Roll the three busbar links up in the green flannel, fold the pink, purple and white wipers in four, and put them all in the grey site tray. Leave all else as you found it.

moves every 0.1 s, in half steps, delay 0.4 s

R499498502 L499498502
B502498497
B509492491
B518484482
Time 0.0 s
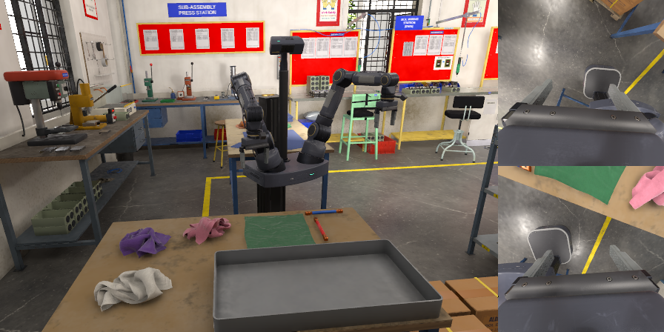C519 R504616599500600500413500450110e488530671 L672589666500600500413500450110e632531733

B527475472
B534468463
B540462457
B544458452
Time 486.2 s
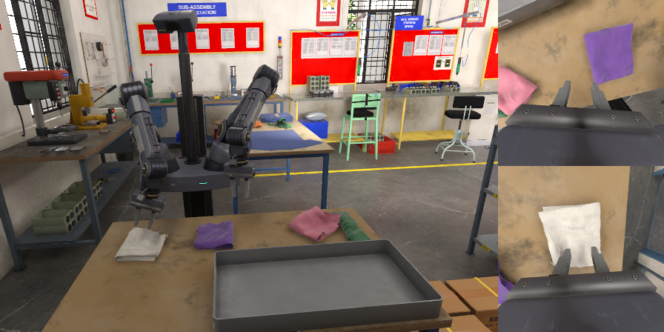C519 R399645511472596500404472498039e390530557 L489628532499600495403501526040e517521592

R457518502501496477500 L482556494503476505500e500538459
R464516503500496482500 L486548495503480505500
R470516503500496484507 L487542497501484504506
R478512503502498489500 L489528498500488502500
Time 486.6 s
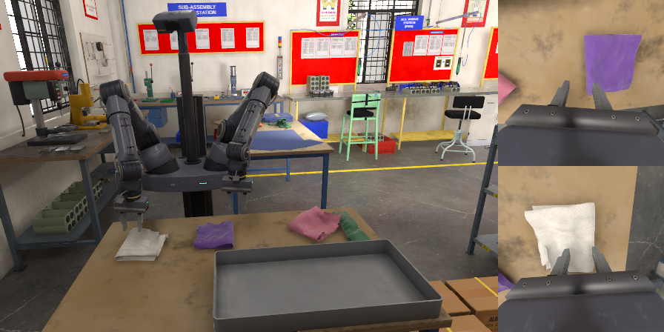C519 R389649511492600500401492494043e372529555 L486641530495600498400496507044e516528582

R484506502500500492500 L494520501500492502500
R494502501
L500502502
hold
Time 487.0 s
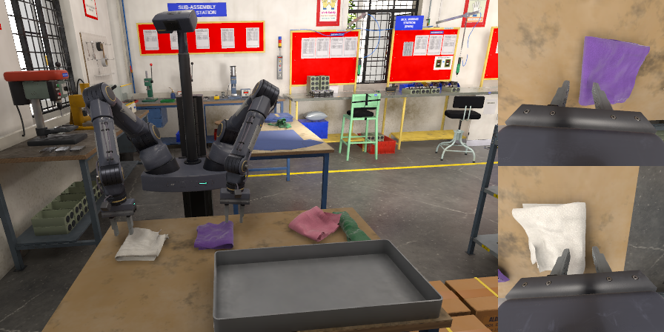C519 R382653512506600501401506491043e359532555 L483651529492600499401492492044e515535574

hold
hold
hold
hold
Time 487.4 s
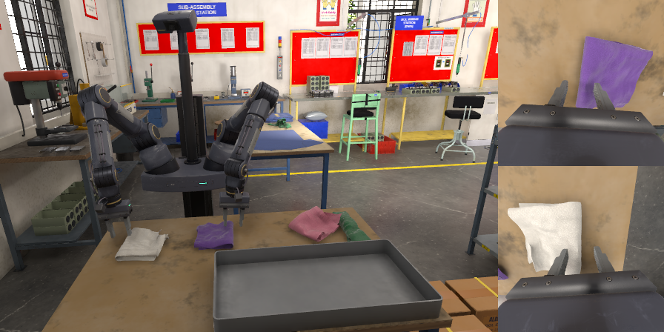C519 R380654512509600501401509491050e355533555 L482654529492600499401491489050e515536573

hold
R502498501
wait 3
R500506502 L499506502
R500512502500502500500 L498512500500502500500
R500522502500504500500 L498522500
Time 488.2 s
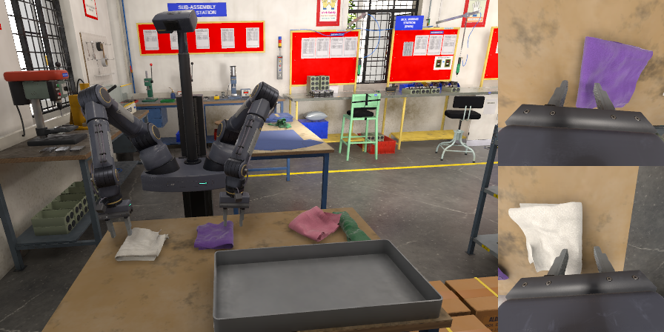C519 R380654511509600501401509491050e355533555 L482654529492600499401491489050e515536573

R502528501500506500500 L500528498500502500500
R504532501500506500500 L498532500498504500500
R504532501500506500504 L498532500498504500504
R502526501500506500500 L498526500
R501518504 L500518500500502500500
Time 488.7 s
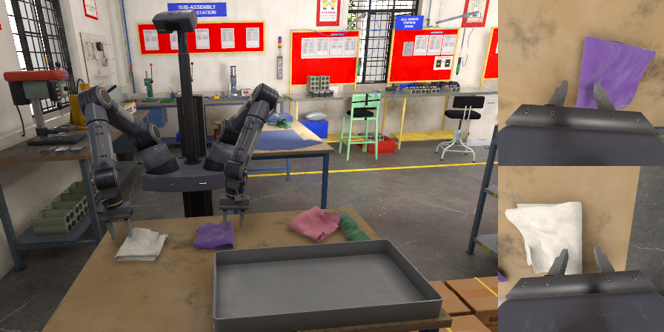C519 R380657511509600501401509492050e356535554 L482657529492600499401492490050e515538571

R500506502500502500500 L498508500
R500502502
hold
hold
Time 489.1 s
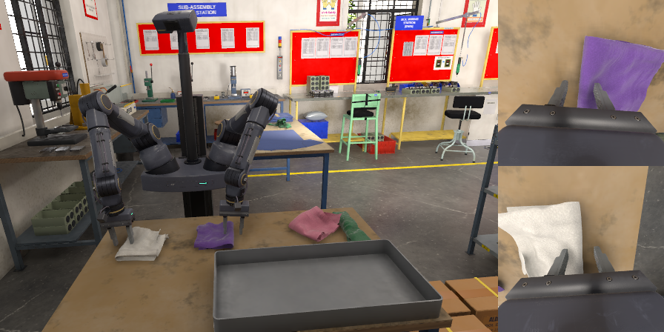C519 R381663511509600501400509497050e357539550 L482663528491600499401491492054e514542568

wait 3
R500500502 L500500502
R500502502 L500502502
hold
R500502502 L499502502
R500502502 L499502502
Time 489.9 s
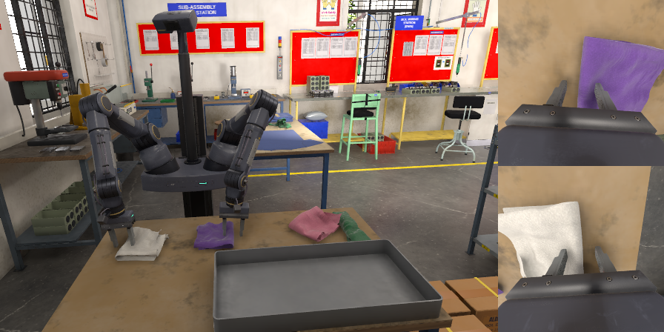C519 R381664511509600501400509498054e358540550 L481665528491600499401491493054e514543567

R500502502 L499502502
R499502502 L500502500
R500502502500500500494 L498502500500500500494
R504502501 L496500501
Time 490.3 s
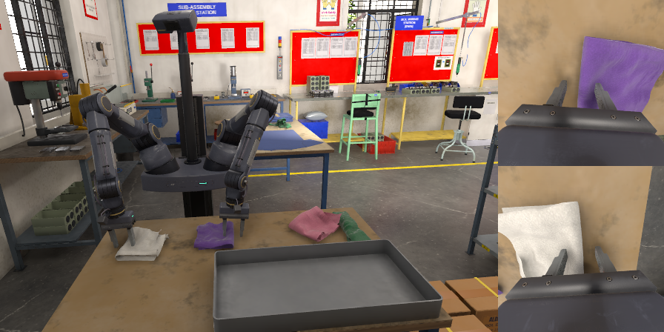C519 R381665511509600501400509498054e358540549 L481665528491600499401491493054e514543567

R506500501500500500488 L494498501500500500488
R507500502 L494498501
R507498502500500500494 L492498502500500500482
R507498502 L492500502
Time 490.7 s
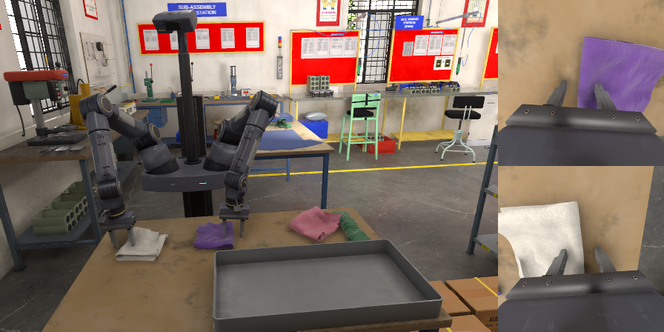C519 R381666512509600501400509498054e358541549 L481666528491600499401491493054e514544566

R507498502500500500494 L492500502500500500494
R507498502 L494498501
R507498502500500500492 L494498501500500500494
R507500502 L492500502
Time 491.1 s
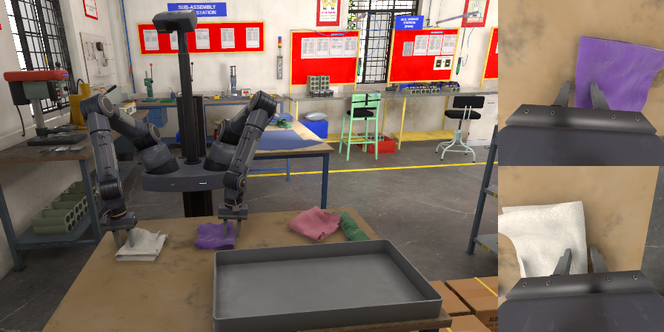C519 R382666511509600501400509498036e359541549 L480666528491600499401491493037e513544566

R507502502500500500495 L492502502500500500492
R506502501 L492500502
R506502501500500500493 L494500501500500500495
R507500502 L492502502
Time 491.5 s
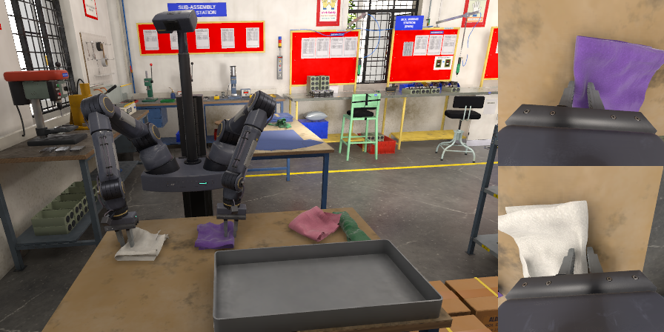C519 R384666512509600501400509498022e360541549 L479666528491600499401491493024e512544565

R509502502500500500494 L494502499500500500494
R509502502500500500494 L492500500
R507502502500500500495 L492502500500500500495
R507502502500500500495 L492500500500500500495
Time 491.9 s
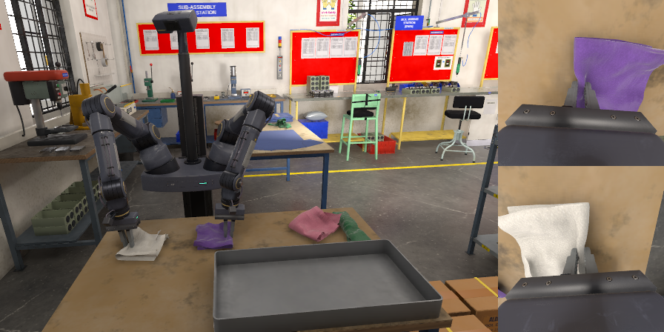C519 R385666511509600501400509498012e361541548 L477666528491600499401491493013e511544565

R507502502 L494500501498500500495
hold
hold
R501502504
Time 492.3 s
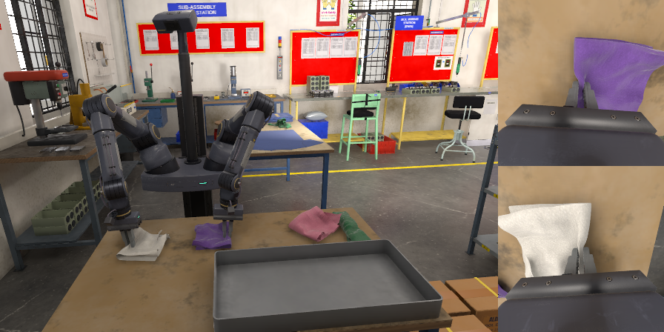C519 R387665511509600501400509498009e362541548 L476666528491600499401491493010e510544564

L499502502
R500502502
hold
hold
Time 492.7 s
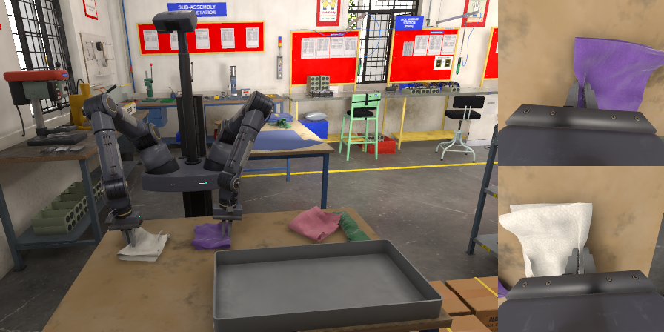C519 R387665511509600501400509498008e362541548 L475666528491600499401491493010e509544564

hold
R500500502 L499500502
R500498502 L499496502
R502494501 L498492500
R502488501 L498488500
R502484501 L496482501
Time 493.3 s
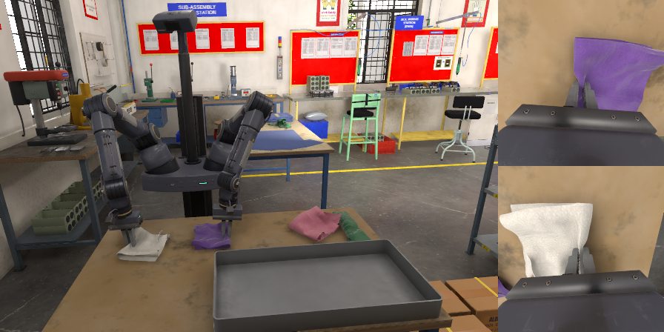C519 R387665512509600501400509498008e362540548 L475666528491600499401491493010e509544564

R502480501 L497478503
R503478503 L496476501501500498500
R503474503 L496476501
R504474501498500500490 L494474499
